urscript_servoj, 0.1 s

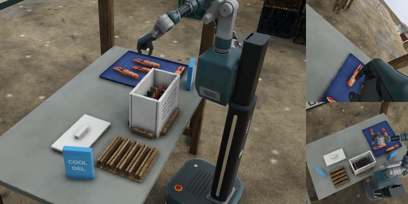R joints 128 34 -112 122 79 -69 80, 482 -21 230, 1 -6 -100, 99 16 0, 18, tips 15 24 124, 15 70 126, 7 43 74, -10 40 66, -21 39 59. Torso joints 553. Base. Camera -419 1312 1063, 43 -69 -58, -83 -55 4
servoj([2.2292, 0.5961, -1.9527, 2.1207, 1.3798, -1.1995, 1.3884])
rq_move(208)
set_thumb([0.015, 0.024, 0.124])
set_index([0.015, 0.070, 0.126])
set_middle([0.007, 0.043, 0.074])
set_ring([-0.010, 0.040, 0.066])
set_little([-0.021, 0.039, 0.059])
set_torso([0.553])
set_base([0.000, 0.000, 0.0000])

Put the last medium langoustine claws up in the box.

servoj([2.1988, 0.5831, -2.0189, 2.0528, 1.3350, -1.2807, 1.5677])
rq_move(207)
set_middle([0.006, 0.044, 0.074])
